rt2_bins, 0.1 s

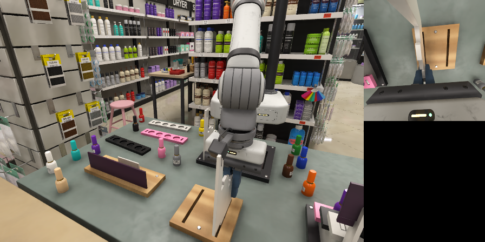R 708 11 60, -1 0 -100, -20 -98 0, 5. Base. Camera 1072 13 366, -88 -27 -38, -29 96 -1

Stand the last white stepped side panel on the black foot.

0 112 134 130 128 128 128 255 128 128 128
